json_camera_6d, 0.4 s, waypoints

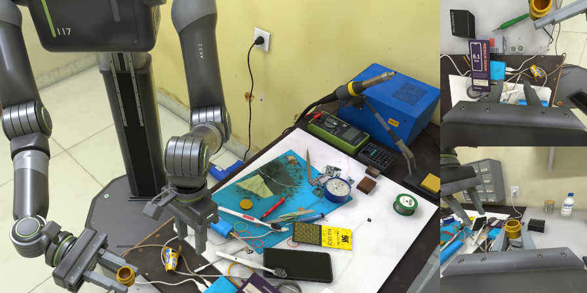R -176 251 737, 92 36 -13, -35 65 -68, 29. L -58 189 789, 0 83 56, -71 -39 58, 44. Camera 836, 0 -72 -69
{"right": {"position": [-0.176, 0.251, 0.737], "rotation": [0.162, -0.671, -0.723, -0.349, 0.646, -0.679], "gripper": 0.029}, "left": {"position": [-0.058, 0.189, 0.789], "rotation": [-0.701, 0.401, -0.589, -0.713, -0.393, 0.580], "gripper": 0.044}}

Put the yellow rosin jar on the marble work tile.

{"right": {"position": [-0.176, 0.251, 0.737], "rotation": [0.161, -0.673, -0.722, -0.348, 0.646, -0.680], "gripper": 0.000}, "left": {"position": [-0.139, 0.211, 0.715], "rotation": [-0.699, 0.452, -0.555, -0.715, -0.452, 0.533], "gripper": 0.044}}
